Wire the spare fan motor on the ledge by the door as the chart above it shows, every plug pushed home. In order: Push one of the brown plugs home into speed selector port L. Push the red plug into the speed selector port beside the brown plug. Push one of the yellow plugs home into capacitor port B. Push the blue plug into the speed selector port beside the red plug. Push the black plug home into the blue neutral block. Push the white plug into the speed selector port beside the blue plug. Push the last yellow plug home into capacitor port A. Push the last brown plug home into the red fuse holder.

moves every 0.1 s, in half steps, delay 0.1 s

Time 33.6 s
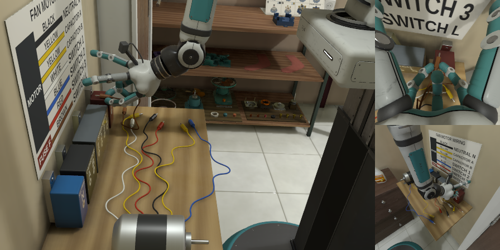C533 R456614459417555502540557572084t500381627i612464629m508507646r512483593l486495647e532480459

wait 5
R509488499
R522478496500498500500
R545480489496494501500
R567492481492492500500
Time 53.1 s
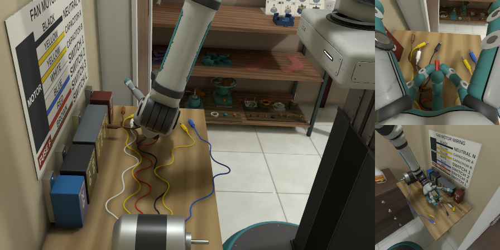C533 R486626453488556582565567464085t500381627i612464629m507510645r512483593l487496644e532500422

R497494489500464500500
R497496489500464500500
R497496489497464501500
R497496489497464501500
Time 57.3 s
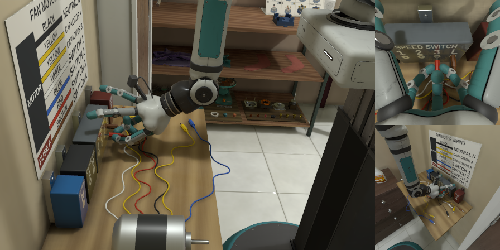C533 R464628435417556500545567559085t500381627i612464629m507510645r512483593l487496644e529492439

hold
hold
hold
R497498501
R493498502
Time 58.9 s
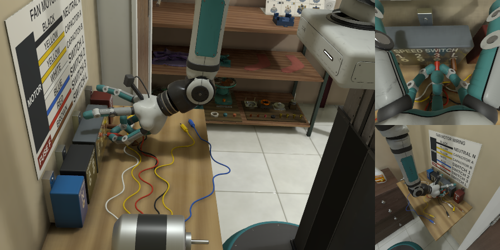C533 R462627435417556500545567559085t500381627i612464629m506511645r512483593l487497644e529491440

hold
Rm503505500l494498500
hold
Rm504505500
Rm504504500l494498500
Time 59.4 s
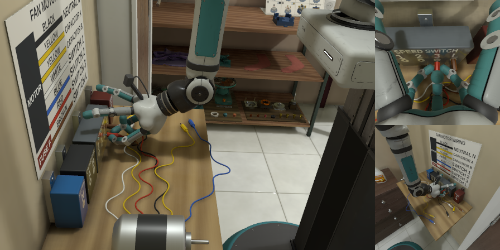C533 R462627435417556500545567559087t500381627i612464629m507513644r512483593l483496644e529491440

Rm505504500l498499500
Rm506505501
Rm507507503l501500500
Rm508509505
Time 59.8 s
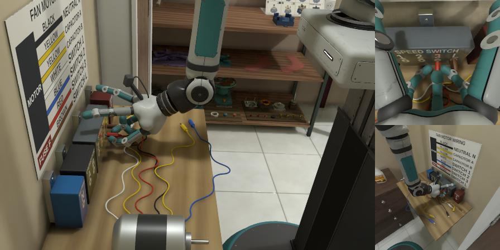C533 R462627435417556500545567559087t500381627i612464629m508513642r512483593l480494644e529491439

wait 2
Rm506507504
hold
R504500508m505506504
R516504509500498500500
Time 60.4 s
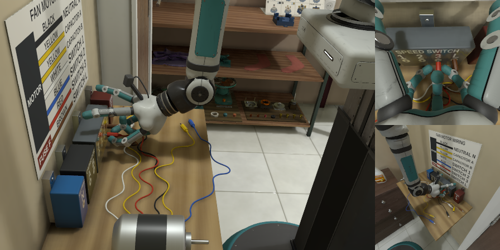C533 R462627435417556500545567559089t500381627i612464629m509515643r512483593l481495644e529491439

R530508511
R534508511498498499500m504508504
R529506507498498499500m500505503l501500501
R520504504500498500500m499502501
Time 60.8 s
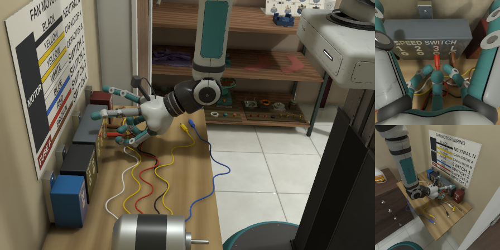C533 R467628436417556498544567559091t500381627i612464629m513516646r512483593l481495644e529492440

Rm498499500l502500501
Rm498498500l501500501
Rl501500501
hold
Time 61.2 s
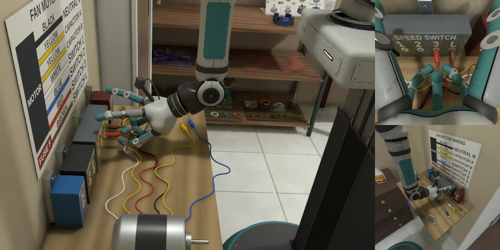C533 R468629436417556498544567560089t500381627i612464629m511515646r512483593l482495646e528492440

Rm496495500l506501500
hold
Rl506502500
Rm496495499l506502499
Rm496495499l506502499
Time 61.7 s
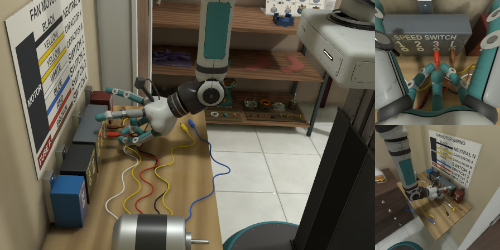C533 R468629436417556498544567560086t500381627i612464629m508511647r512483593l486495646e528492440

Rl506502499
Rm497497499
Rm496495497l506502499
Rm493493495
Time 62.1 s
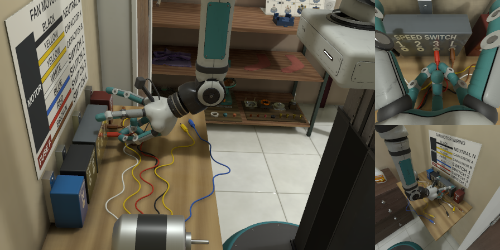C533 R468629436417556498544567560084t500381627i612464629m506507647r512483593l491497646e528492440

Rm492492494l506502498
Rm491492493l508503496
Rm490492493l509504495
Rl509504494
hold
R496496501
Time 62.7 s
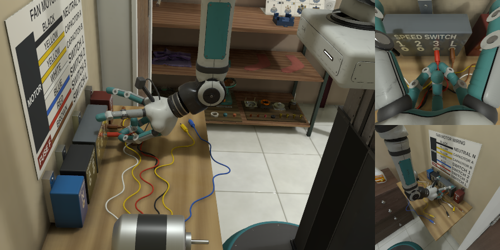C533 R469629436417556498544567560083t500381627i612464629m506507647r512483593l493498647e529492440

R491496501
R487496502
R483496501
R481496500
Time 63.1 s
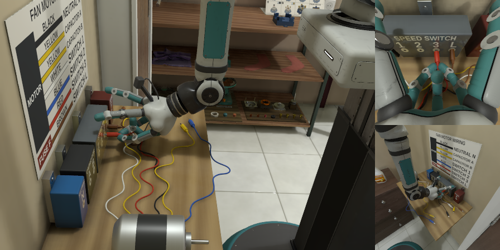C533 R468629436417556498544567560083t500381627i612464629m505508647r512483593l491499647e529492440

R479494500m499494497l505498498
R475494499m500491496l508496496
R473496500m500487494l512495494
R479496502m499485492l514495493
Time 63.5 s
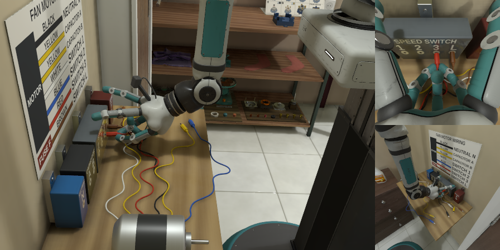C533 R466628436418557498544567560083t500381627i612464629m504508647r512483593l491500646e529492440

Rm500485493l513495494
Rl512495495
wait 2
Rm503505501l494498501
hold
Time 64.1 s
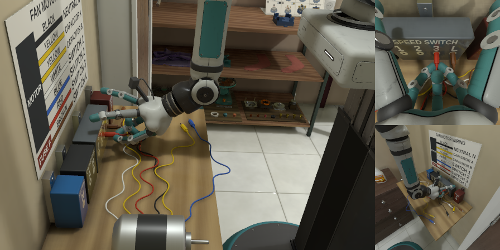C533 R465629436418557498544566560082t500381627i612464629m505505646r512483593l491497646e528492441

hold
Rm507502500l496494500
Rm508502500l496494500
Rm509501500l495495500
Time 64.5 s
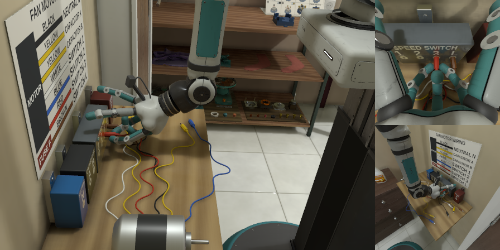C533 R463628436417556498544567560085t500381627i612464629m506510646r512483593l485495647e528492441

Rm509501500l499500499
Rm507502500l501503499
Rm504505500
Rm502509502l502502500
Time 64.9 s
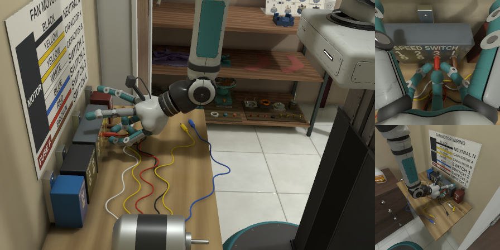C533 R463628436417556498544567560086t500381627i612464629m511507643r512483593l482492646e528492441

Rm500514505
Rm500516506
R505500504m500516505
R511496504m500516505
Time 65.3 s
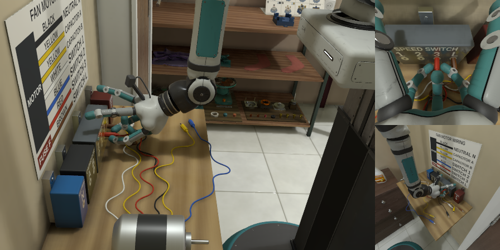C533 R463628435417555498543567560087t500381627i612464629m510510643r512483593l484494647e528492441

R519488506498504499500m501515505
R532484510498516499500m503510504
R544486514500528500500m504500502
R546492514500534500500m502493500l499500500
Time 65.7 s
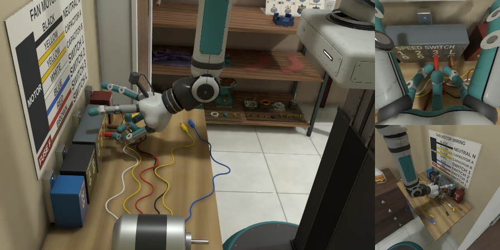C533 R466626436417556502547567557094t500381627i612464629m509523647r512483593l484494646e530489439

R544498514500538500500m500492499
R543502516500538500500
R543502516501538498500m499497499
R541500517501540498500
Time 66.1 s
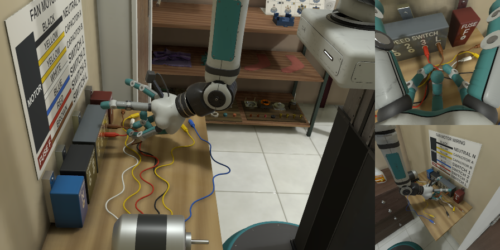C533 R476625440421556524560567543090t500381627i612464629m511516647r512483593l483494646e534489429

R539500516500540500500
R541500515502538501500
R541500517502538501500
R539498516500538500500
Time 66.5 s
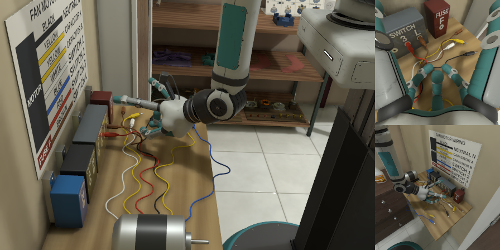C533 R485625444431556546570567523090t500381627i612464629m511515647r512483593l483494647e538489421

R539500516500538500500
R541500517500538500500
R539502516500538500500
R538504518501540498500
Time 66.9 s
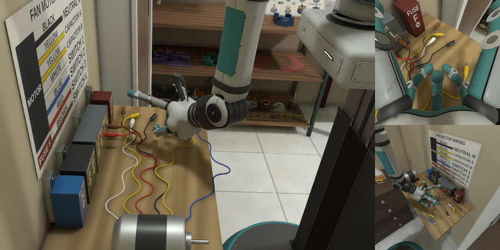C533 R494626447447556564574567502090t500381627i612464629m511515647r512483593l483494647e540490416

R538506518501540498500
R540508519500538500500
R538508518500536500500
R531508516500530500500
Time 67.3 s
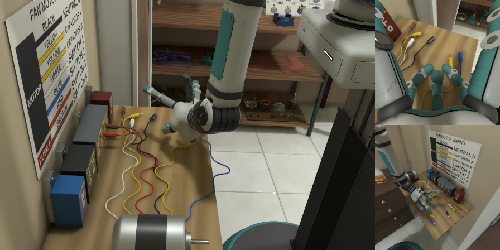C533 R503627451468556577571567481090t500381627i612464629m511515647r512483593l483494647e540492415

R525508514500524500500
R518506510500518500500
R513502506501512498500
hold
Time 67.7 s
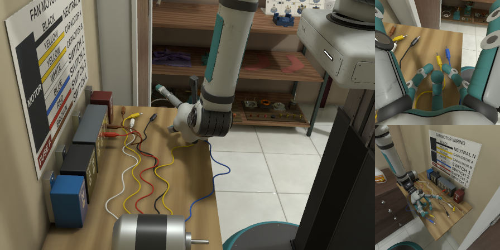C533 R509629454483556581566567467090t500381627i612464629m511515647r512483593l483494647e538495416

hold
R501498503
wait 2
R498506512499498502500
R496514520499496502500
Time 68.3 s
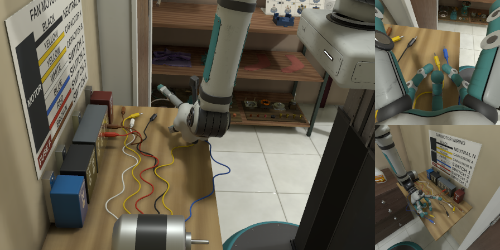C533 R509629454486556582566567466090t500381627i612464629m511515647r512483593l483494647e538495416

R497520524
R499522523500496500500
R500518515
R502514507
